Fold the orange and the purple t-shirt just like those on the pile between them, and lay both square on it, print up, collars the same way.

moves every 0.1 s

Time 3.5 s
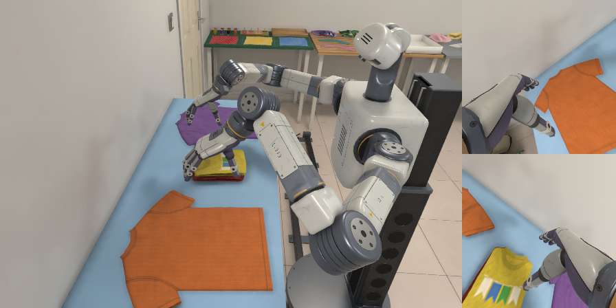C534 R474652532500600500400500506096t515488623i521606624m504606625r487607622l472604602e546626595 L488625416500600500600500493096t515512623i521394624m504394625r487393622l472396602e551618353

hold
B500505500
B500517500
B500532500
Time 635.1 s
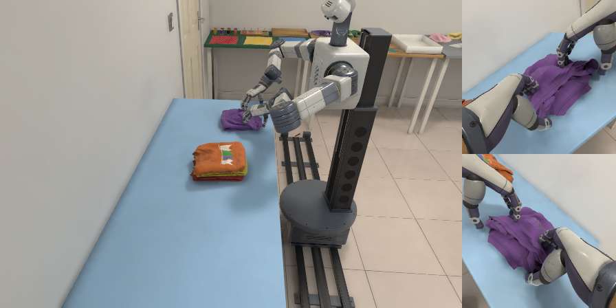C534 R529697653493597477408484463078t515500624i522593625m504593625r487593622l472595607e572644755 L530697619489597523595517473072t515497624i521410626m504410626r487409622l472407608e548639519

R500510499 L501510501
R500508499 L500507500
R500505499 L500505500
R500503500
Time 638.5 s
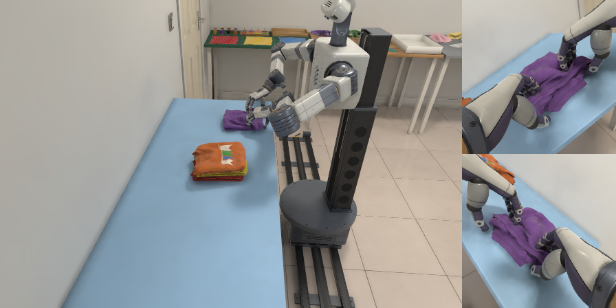C534 R532700652486596474410477464036t515522624i521573626m504573625r487567622l472570610e574648755 L533700620486596524594520473060t515490624i521415626m504415625r487415622l472412609e548643520

R503502501498500504500t500501500l500499500 L505501501
R503502500498500504500 L504501501
R502501499499500503500 L503501500t500502500
Ri500499500m500499500
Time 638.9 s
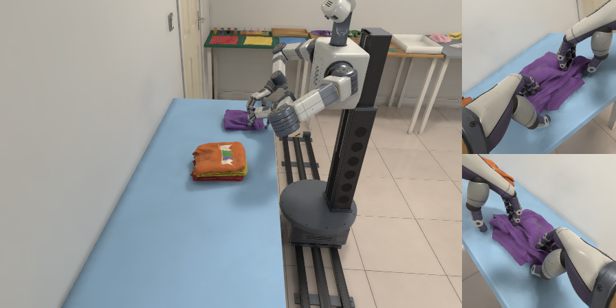C534 R533700652481594472411472464034t515523624i521573626m504573625r487567622l472569610e576650756 L535700620486596523594520473059t515490624i521415626m504415625r487415622l472412609e547644521

hold
Rr500499500 Lt500503500
Rl500499500
Lt500504500
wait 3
Lt500504500
R500501500499500501500t501502500i500498500m500499500 L499501500t500501500i500499500r500505500l500505500
R499501499499500503500t501509499i500495499m500497500 L498501501501500501500t500495500i500502500m500502500l500506500
R497501499498500504500t502516496i500491498m500495499 L496501501501500502500t500488499i500506499m500503499
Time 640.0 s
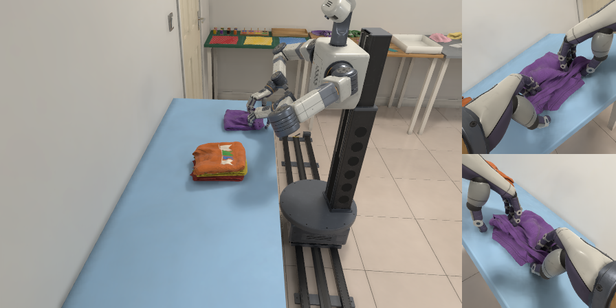C534 R533700652480594471412470464030t515526624i521570625m504571625r487567622l472568610e577650756 L535700620486596524594520473060t515490624i521415626m504416625r487418622l473417609e548644521

R496500499497500505500t502519495i500490498m500493499r500498500l500499500 L495502501501500503500t501481498i500509499m500505499r500502500
R496500500497500506500t500508498i500495499m500496499r500497500l500497500 L495501501i500508499m500506499r500504500l500503500
R498501499498500506500t499498501i500499500m500498500r500496500l500496500 L496500501501500502500t501484497i500510499m500508499r500506500l500505500
R498501499498500507500t499496502 L496500501501500502500t501488497i500510499m500509499r500507500l500507500
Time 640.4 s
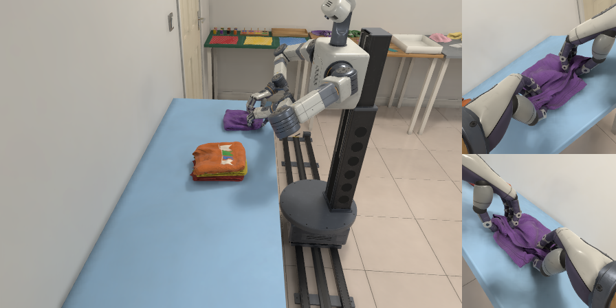C534 R531701651472590468415461465011t516538622i521563624m504565624r487563622l472565610e579652757 L533700620483595525593524473027t516468622i521428624m504424624r487424622l472422609e548645521

R498501499496500509500i500499500m500499500r500498500l501498500 L497501501501500503500t500490498i500509499m500508500r500507500l500507500
R498501500496500510500m500498500r500498500l501498500 L498501501501500504500t500493499i500507500m500507500r500507500l500506500
R500501500497500507500t500501500 L498500501501500505500t500495499i500505499m500506500r500506500l500505500
Rt500502499i500499500m500498500r500498500 L498500501501500505500t500495499i500505499m500506499r500505500l500505500
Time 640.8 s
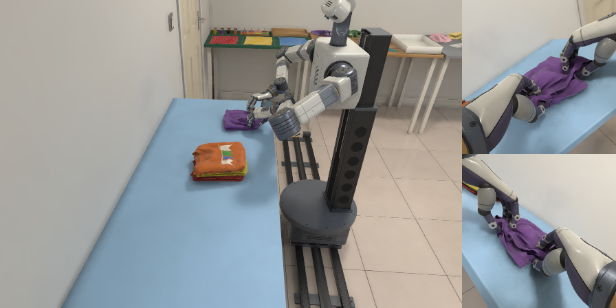C534 R530701651462585464420450468011t516537622i521562624m504564624r487561622l473563610e583655757 L531700621477594527592530473011t516460620i521436623m504432624r487432622l472430609e549647521

R500501500499500501500i500498500l500499500 L497501501502500506500t500496499i500505499m500505499r500505500l500505500
L497501501502500507500m500504500l500504500
Rt500501500 L498501500502500508500t500495499i500504500m500504500r500503500l500503500e502506500
L498501500503500509500t500494499i500504500m500504500r500503500l500503500
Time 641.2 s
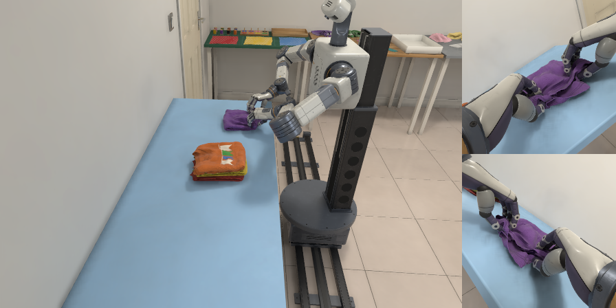C534 R530701651461585463420450468009t516538622i521561624m504563624r487560622l473562610e583655757 L530700621468590529588540474006t516458620i521439624m504436624r487437622l472435609e550650521

L498502500504500511500t500493498i500505499m500504499r500503500l500503500
Rm500499500r500499500l500499500 L498502500503500512500t501493498i499506499m500505499r500503500l500503500
Rt500502500i500499500 L499501500502500509500t501492498m500505499r500503500l500503500
Lt501492497i500506498m500505499
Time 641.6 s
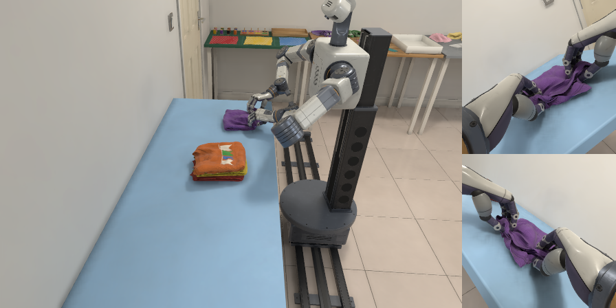C534 R530701651461585463420450468008t516538622i521561624m504562624r487559622l473561610e583655757 L529701621456584533582552476003t516457621i520440624m504438625r487440622l472439609e552654520

Ri500498500m500499500r500499499 Lt501491497i500507498m500505499r500503500l500502500
Rm500498500l500499500 Li500508498m500506499
Rt500502500r500498500 L500501500m500506498l500502500
Ri500498500l500499500 Lt501490496r500502499
Rm500498500r500498500l500499500 Li499508497m501506498r500502499
Rt500503499i500497499l500498500
Rt500504499m500498500r500498500
Ri500497499 Lt501489496l500501500
Lr501502500
Rm500498499
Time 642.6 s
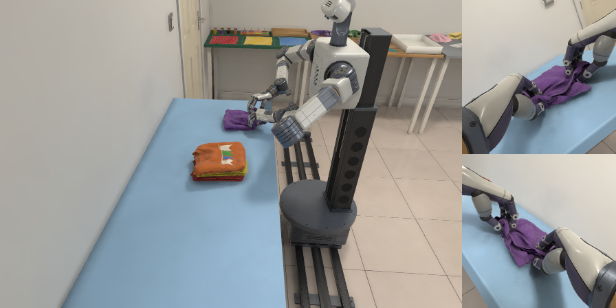C534 R530701651461585463420450468006t516539623i521559625m504561625r487557622l473558610e583655757 L529701621456584533582553476003t516458622i520440625m504439625r487443622l472442609e552655520

Ri500497499r500498499l500499500 Li500509497
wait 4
R499498500 L499498500
R499495500 L499496500
R499492500 L499493500500500499500
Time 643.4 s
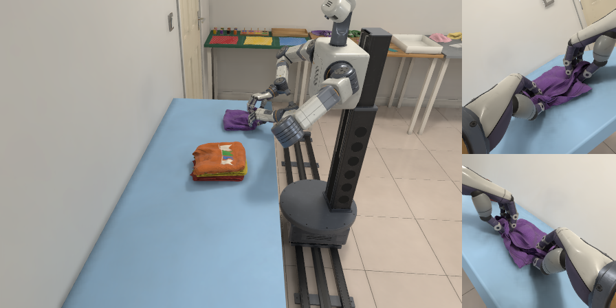C534 R530700651461585463420450468006t516539623i521559624m504560625r487556622l473557610e583655757 L529700621456584533582552476002t516458622i521441625m505440625r488443622l472443609e552654520

R499490499501500499500 L498490500e496491500
R498488499 L498487500500500499500
R497487500501500498500 L497486500500500498500
R497489500 L497486500499500498500
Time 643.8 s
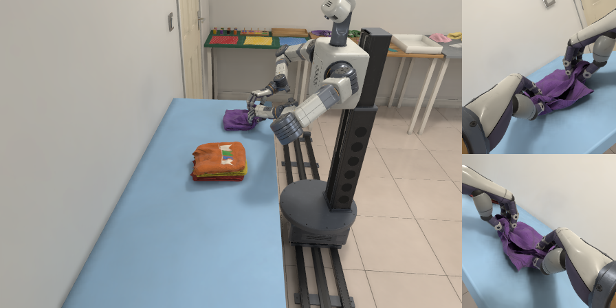C534 R529695651463586464419451467006t516539623i521559624m504560625r487555621l473557610e582653757 L528695621458585533583551476002t516457622i521441625m505440625r488444622l472443609e551651520

R497491500500500499500e494492500 L497487500499500498500t501488495r500501500
R498495500500500499500e495494500 L498492500m500506497
hold
hold
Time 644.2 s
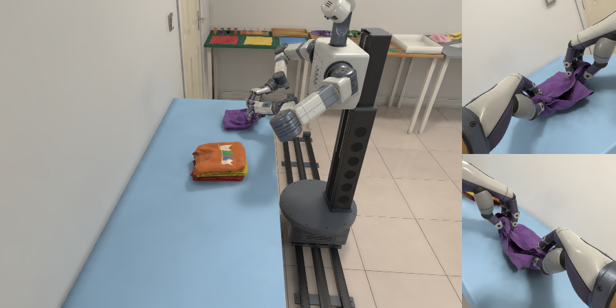C534 R528693651464586465418453467006t516539623i521559624m504560625r487555621l473557610e580651758 L527692621459586532584549476002t516457622i521441625m504440625r488444622l472443609e550648519

Lm500506498
hold
R500498500e500498500 L500498500e499497501
R500492500e500492500 L500491500l501501500e499490501
R500483500e500484500 L500482500e499483500
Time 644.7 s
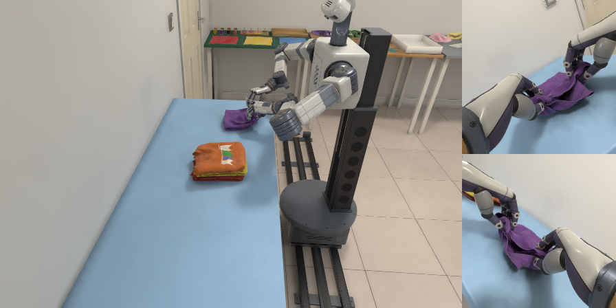C534 R528692651464586465418453467006t516539623i521559624m504560625r487555621l473557610e580649758 L527690621459586532584549476002t516457622i521441625m504440625r488444622l472443609e549646520

R500475500e500479500 L501475500e500479500
R500475500e500478500 L501476500e500478500
R500477500e500478500 L500478500r500501499e500478500
R500479500e500479500 L499480500e500479500
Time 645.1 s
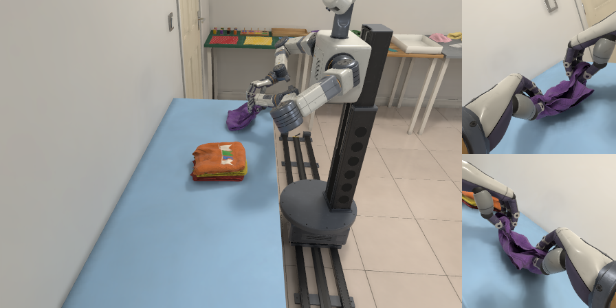C534 R528683651464586465418453467006t516539623i521559624m504560625r487555621l473557610e580640758 L528682621459586532584549476002t516457622i521441625m504440625r488444622l473444609e549637520

R500480500e500479500 L500480500e500479500
R500485500e500481499 L500484500r500501500e501481501
R500492500e500488499 Le501488501
hold
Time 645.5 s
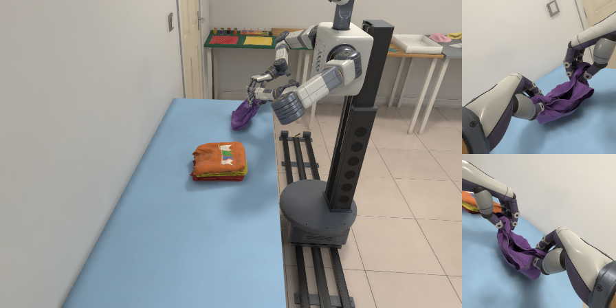C534 R528675651464586465418452467006t516539623i521559624m504560625r487555621l473557610e580633758 L527674621459586532584549476002t516457622i521441625m504440625r488445622l473444609e550630520

hold
hold
hold
hold
hold
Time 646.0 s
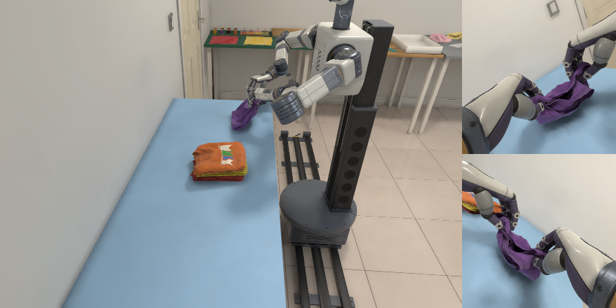C534 R528675651464586465418453467006t516539623i521559624m504560625r487555621l473557610e580633758 L528674621459586532584549476002t516457622i521441625m504440625r488445622l473444609e550630520

L500499500
R498498500501500499500 L499498500500500499500
R496496500501501498500 L498496500500500498500
R494494500501501497500 L496494499499500496500
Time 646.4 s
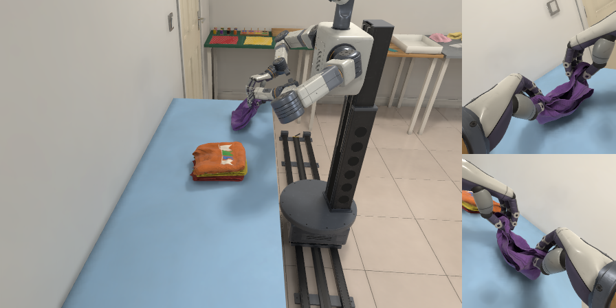C534 R527674651465587466417454467006t516539623i521559624m504560625r487555621l473557610e579633757 L527673621461586532585547475002t516457622i521441625m504441625r488445622l473444609e549629520

R493492499501501496500 L494492499498501495500i500509497
R491488499502501495500 L493489499498501494500
R491486499502501494500 L492487500498501494500
R491484500503501494500 L492486499498501493500i499509497
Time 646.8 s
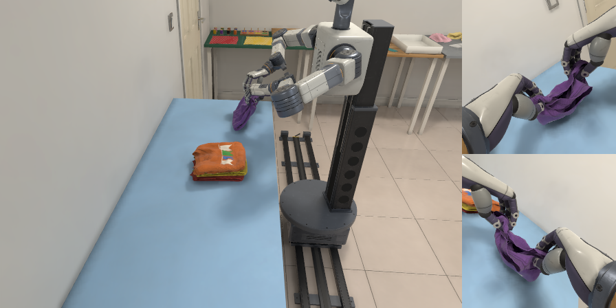C534 R524670651472591468413462468005t516539623i521559624m504560625r487555621l473557610e575629756 L524669621469590530588539473002t516458622i522441625m504441625r488445622l473444609e548623518

R493484500503501494500 L493486499499500494500
R493483500502501495500 L493485499499500494500e498479499
R493484500502501495500 L494486500498500494500e496477500
R493485500502500495500 L493485500498500494500
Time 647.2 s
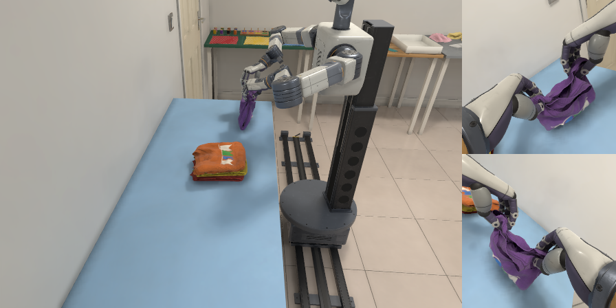C534 R521663651479593472410470468005t516539623i521559624m504560625r487555621l473557610e570625755 L522663621477593528591531472002t516458622i521441625m504441625r488445622l473444609e547614518

R492485500502500495500 L494485500499500494500
R493485500501500495500 L494485499499500495500
R493484499501500495500 L495484499499499495500
R494484500501499495500 L495484499499499495500
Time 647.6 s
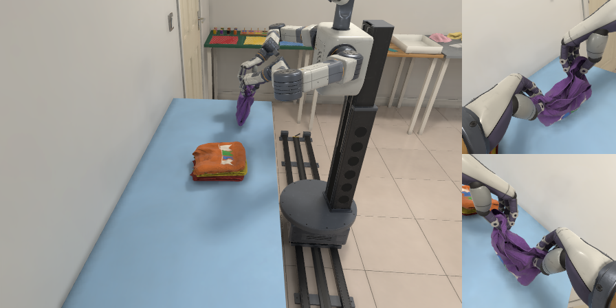C534 R519657651485595473409477467005t516539623i521559624m504560625r487555621l473557610e567620754 L520657620484595526593523473002t516458622i521441625m504441625r488445622l473444609e547607518

R494484500501499495500e494484499 L495484500499499495500
R494484500501499496500 L495484500500499496500
R495484500501499496500 L495484500500499496500
R497485500501500496500 L496485499500499497500
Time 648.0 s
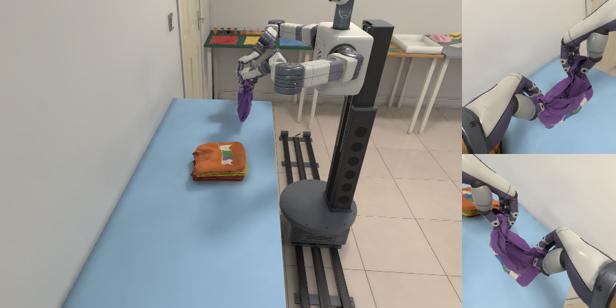C534 R517651651492596474408483465005t516539623i521559624m504560625r487555621l473557610e565614753 L518651620490596526595517474002t516458622i521441625m504441625r488445622l473444609e547602518

R497484500501500497500 L497484500499499497500e500484502
R497483500501500497500 L498484500499500497500e501484502
R498484500 L498484500500500497500e502487501
R498486500500500498500 L499485499500500498500e503490499
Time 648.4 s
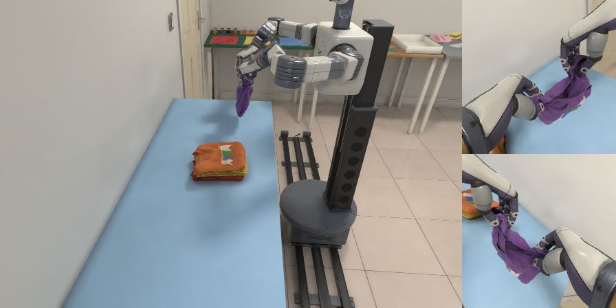C534 R516644651495597475407487465005t516539623i521559624m504560625r487555621l473557610e563610752 L517644620494597525596513474002t516458622i521441625m504441625r488445622l473444609e548596518

R499486500500499498500 L499485499500500498500
R499488500 L499488499
R499489500500500499500 L499490500500500499500
R499491500 L499491500
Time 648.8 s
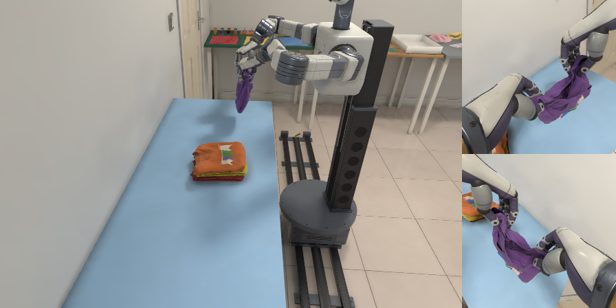C534 R516640651497597475407488464005t516539623i521559624m504560625r487555621l473557610e562608752 L517640620495597525596512474002t516458622i521441625m504441625r488445622l473444609e549593518

R499493500500500499500 L500493500500500499500
R500495500 L500495500
R500496500 L500496500
hold
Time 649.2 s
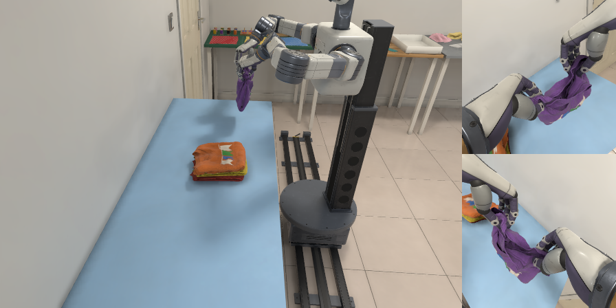C534 R516637651498597475407489464005t516539623i521559624m504560625r487555621l473557610e562607751 L517637620496597525596511474002t516458622i521442625m504441625r488445622l473444609e549592518

hold
hold
hold
hold
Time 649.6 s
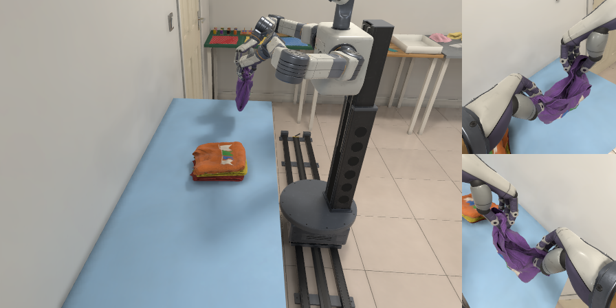C534 R516637651498597475407489464005t516539623i521559624m504560625r487555621l473557610e562607751 L517637620496597525596511474002t516458622i521442625m504441625r488445622l473444609e549592518

hold
hold
hold
B500501500
B501506500
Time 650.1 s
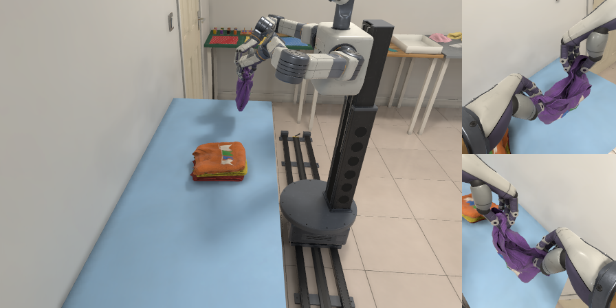C534 R516638651498597475407489464005t516539623i521559624m504560625r487555621l473557610e562607751 L517637620496597525596511474002t516458622i521442625m504441625r488445622l473444609e549592518

B502515500
B502526500
R500500496501500500500 B503535501
B504543501
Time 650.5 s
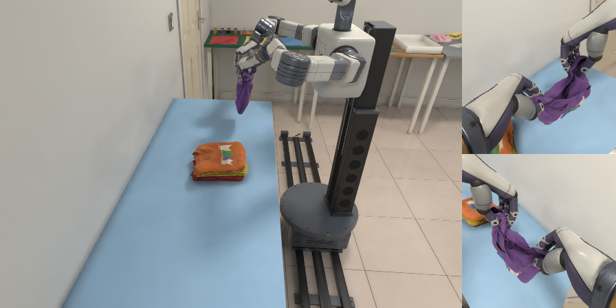C534 R515638641498597475407489464005t516539623i521559624m504560625r487555621l473557610e561607741 L516637610496597525596511474002t516458622i521442625m504441625r488445622l473444609e548591508

B504551501
B505557501
R500499499 B506561501
B506565501
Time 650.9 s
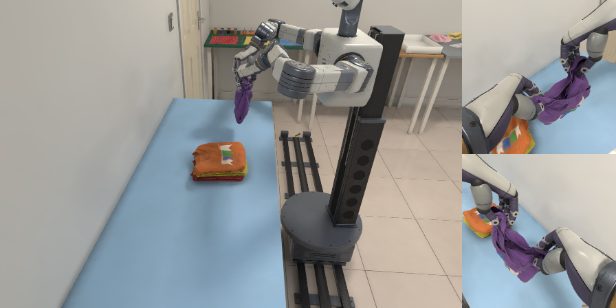C534 R513638616498597475407489464005t516539623i521559624m504560625r487555621l473557610e558607717 L515637586496597525596511474002t516458622i521442625m504441625r488445622l473444609e547591483

B506567501
B506568501
B506567501
B506564500
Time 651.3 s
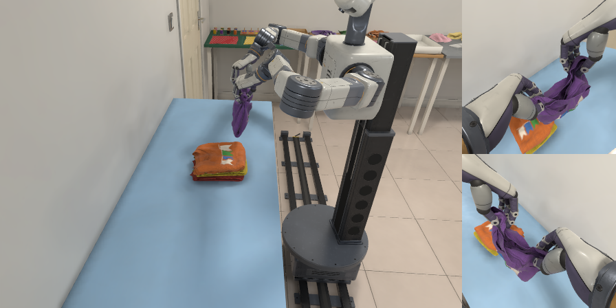C534 R511637589498597476407489464005t516539623i521559624m504560625r487555621l473557610e556607687 L513637559496597525596511475002t516458622i521442625m504441625r488445622l473444609e545592453

B506562500
B506558501
B505552501
B504545501
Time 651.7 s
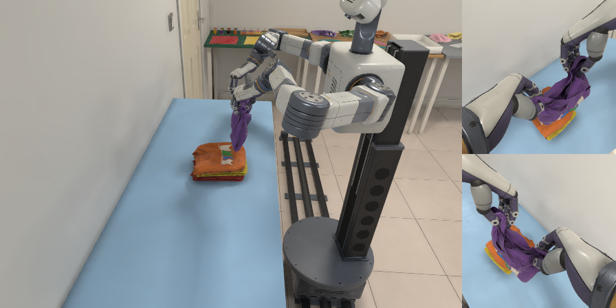C534 R509637560499597476407490464005t516539623i521559624m504560625r487555621l473557610e554607661 L511637529496597525596511475002t516458622i521442625m504441625r488445622l473444609e544592428

B503537501
B503528500
B502518500
B500508500
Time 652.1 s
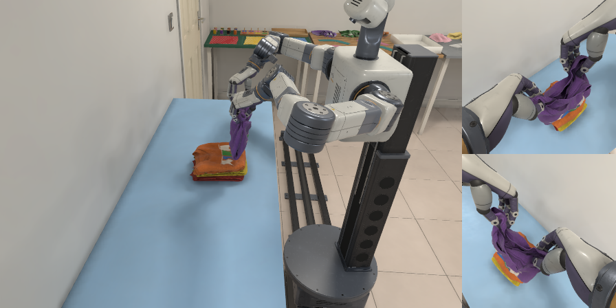C534 R508637547499597476407490464005t516539623i521559624m504560625r487555621l473557610e553607648 L510637516496597525596511475002t516458622i521442625m504441625r488445622l473444609e543592414

hold
hold
hold
hold
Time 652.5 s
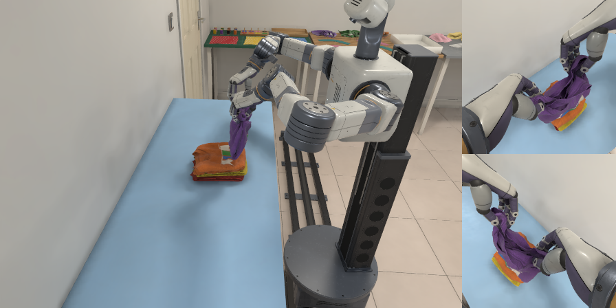C534 R508637547498597475407489464005t516539623i521559624m504560625r487555621l473557610e553607648 L510637517496597525596511475002t516458622i521442625m504441625r488445622l473444609e543592414

hold
hold
hold
hold
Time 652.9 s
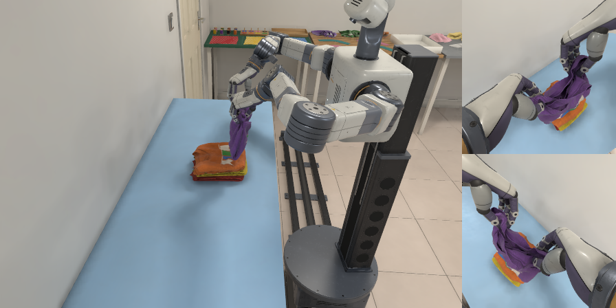C534 R508637547498597476407489464005t516539623i521559624m504560625r487555621l473557610e553607648 L510637516496597525596511475002t516458622i521442625m504441625r488445622l473444609e543592414

hold
hold
hold
hold
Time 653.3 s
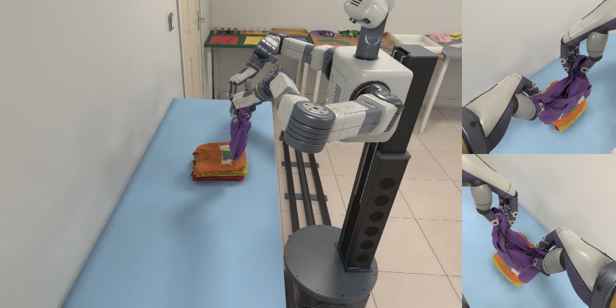C534 R508637547499597476407489464005t516539623i521559624m504560625r487555621l473557610e553607648 L510637516496597525596511475002t516458622i521442625m504441625r488445622l473444609e543592414

R502500500500500499500 L501500500500500499500
R503500500500501498500 L503500500500500498500
R505501500500501497500 L505501501500499497500
R506502501501501496500 L507502501500499496500
